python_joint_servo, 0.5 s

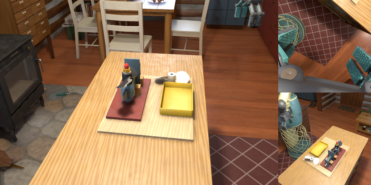R joints 156 -14 -66 121 30 -65 -78, 401 -562 349, 0 0 -100, 0 -100 0, 112. Torso joints 598. Camera 1005 481 720, -11 -83 -54, -99 14 -2
arm.servo_j([2.726, -0.247, -1.159, 2.116, 0.532, -1.135, -1.363])
arm.gripper.move(0.112)
torso.move(0.598)

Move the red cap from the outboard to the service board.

arm.servo_j([2.699, -0.247, -1.134, 2.082, 0.556, -1.148, -1.309])
arm.gripper.move(0.052)
